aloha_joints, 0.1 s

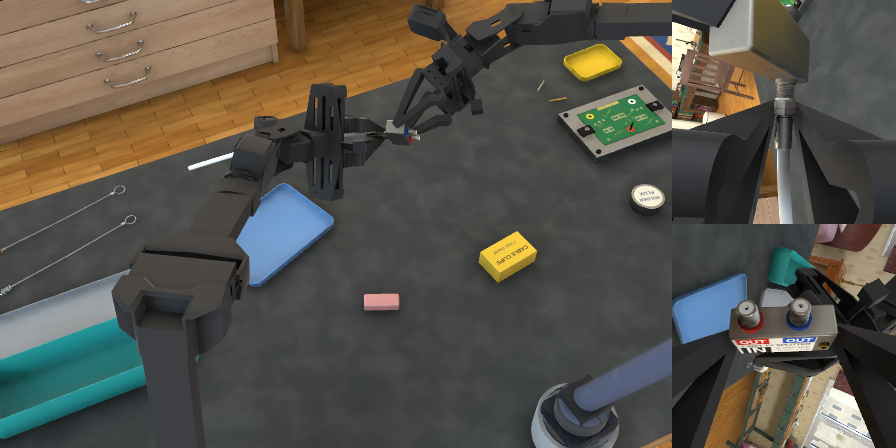R joints 39 23 83 70 51 -17, 405 8 212, -6 90 -42, -30 39 87, 54. L joints 37 17 97 78 37 17, 428 37 188, 18 -88 -44, -46 32 -83, 10. Camera -284 455 1007, 57 -28 -77, -48 -88 -4
[0.653, 0.291, 1.694, 1.355, 0.649, 0.303, 0.16, 0.689, 0.406, 1.442, 1.228, 0.894, -0.291, 0.82]

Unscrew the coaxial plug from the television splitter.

[0.645, 0.359, 1.487, 0.983, 0.816, 0.735, 0.01, 0.737, 0.384, 1.370, 0.913, 0.847, -0.148, 0.67]
